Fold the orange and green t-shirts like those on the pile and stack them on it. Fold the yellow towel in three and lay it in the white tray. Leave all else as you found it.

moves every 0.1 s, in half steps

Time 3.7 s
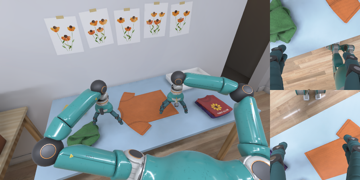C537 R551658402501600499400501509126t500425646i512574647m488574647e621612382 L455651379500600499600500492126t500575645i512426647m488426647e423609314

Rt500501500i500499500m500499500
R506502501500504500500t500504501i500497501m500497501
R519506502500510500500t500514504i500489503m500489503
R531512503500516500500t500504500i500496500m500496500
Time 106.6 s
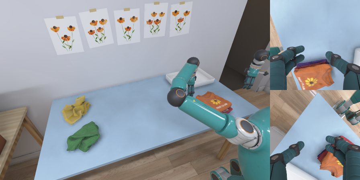C537 R699665467500600500454500411049t500466646i512533646m488532647e771613450 L584662449499600500487500599049t500534645i512468647m488467647e547617386

B501507500
B501508500
B501510500
B501513500
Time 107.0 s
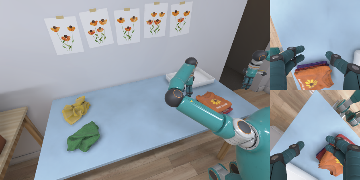C537 R696665467500600500454500411049t500466646i512533646m488532647e768613449 L581662449500600500487500599049t500534645i512468647m488467647e543617386

B502515500
B502516500
B502518500
B502520500
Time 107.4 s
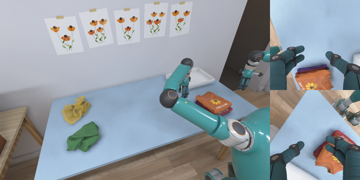C537 R689665465500600500454500411049t500466646i512533646m488532647e761613448 L574662447500600500487500599049t500534645i512468647m488467647e536617384

B503522499
B503524499
B503525500
B503527500
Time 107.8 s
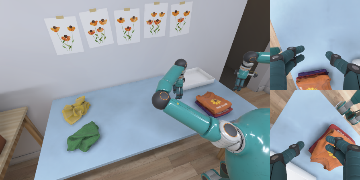C537 R678665463500600500454500411049t500466646i512533646m488532647e750613445 L563662445500600500487500599049t500534645i512468647m488467647e526617382

B503528500
B504530500
B504531500
B504532500
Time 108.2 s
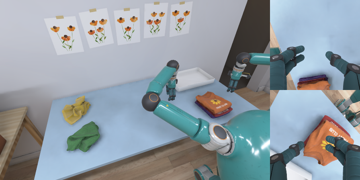C537 R665665461500600500454500411049t500466646i512533646m488532647e737613443 L550662442500600500487500599049t500534645i512468647m488467647e513617380

B504534500
B504535499
B504536499
B504536500
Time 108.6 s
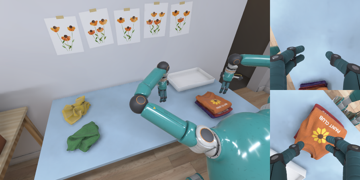C537 R650665457500600500454500411049t500466646i512533646m488532647e722613440 L535662439500600500487500599049t500534645i512468647m488467647e498617377

B505537500
B505538500
B505539499
B504539499
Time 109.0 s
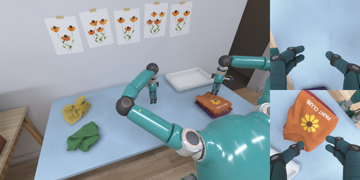C537 R633665454500600500454500411049t500466646i512533646m488532647e706613436 L519662436500600500487500599049t500534645i512468647m488467647e481617374

B504540500
B505540500
B505540500
B505540500
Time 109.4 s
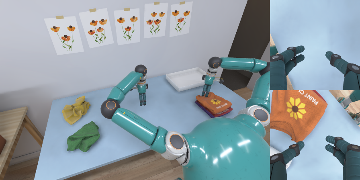C537 R616665451500600500454500411049t500466646i512533646m488532647e689613433 L501662433500600500488500599049t500534645i512468647m488467647e464617370

B505540500
B505540499
B504539499
B504539500
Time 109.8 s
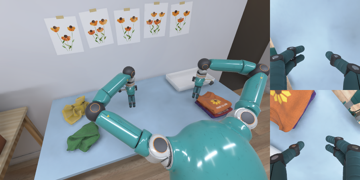C537 R599665447500600500454500411049t500466646i512533646m488532647e671613429 L484662430500600500488500599049t500534645i512468647m488467647e447617367

B505539500
B505538500
B504537500
B504536500
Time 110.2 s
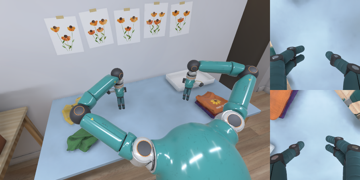C537 R582665444500600500454500411049t500466646i512533646m488532647e655613426 L467662426500600500488500599049t500534645i512468647m488467647e430617364

B504535499
B504534499
B504534500
B504532500
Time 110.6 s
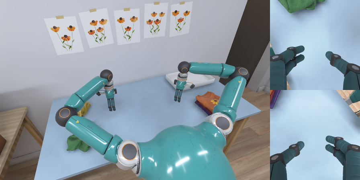C537 R569665441500600500453500412049t500466646i512533646m488532647e640613423 L454662424500600500488500599049t500534645i512468647m488467647e415617361

B504531500
B504529500
B503528500
B503527499
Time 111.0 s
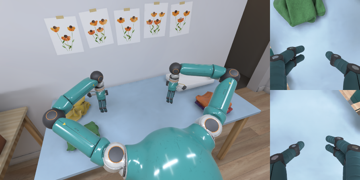C537 R556665439500600500453500412049t500466646i512533646m488532647e627613420 L441662421500600500488500599049t500534645i512468647m488467647e402617358

B503525499
B503523500
B502521500
B502520500
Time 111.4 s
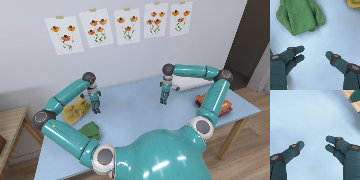C537 R545665437500600500453500412049t500466646i512533646m488532647e616613418 L430662419500600500488500599049t500534645i512468647m488467647e392617356

B502518500
B502516500
B502514500
B502512500
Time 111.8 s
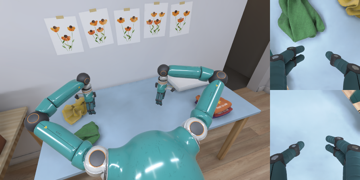C537 R537665435500600500453500412049t500466646i512533646m488532647e609613417 L422662418500600500488500599049t500534645i512468647m488467647e384617355

B501510500
B501508500
B501505500
B500503500
